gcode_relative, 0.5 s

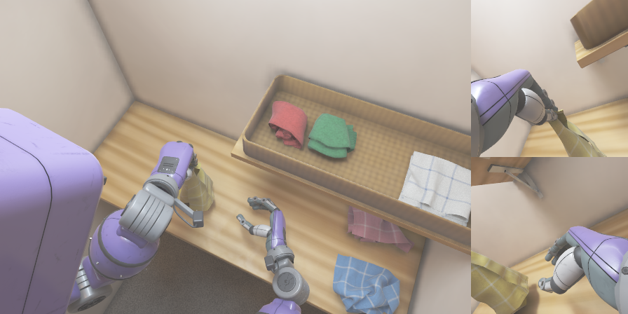R 468 -59 892, 16 94 -31, 99 -16 0, 35, tips 15 22 124, 21 72 126, 4 72 126, -13 73 122. L 456 71 1062, 39 12 -91, -87 -27 -40, 0, tips 15 -40 125, 22 -50 126, 4 -47 126, -13 -47 122. Base. Camera 183 -213 1748, 42 26 -87, 44 -90 -5

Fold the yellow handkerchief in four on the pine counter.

T1 G91 G1 X0.0 Y0.0 Z0.0 A0.0 B0.0 C0.0 S35.4
T2 G91 G1 X0.0 Y0.0 Z0.0 A0.0 B0.0 C0.0 S0.2
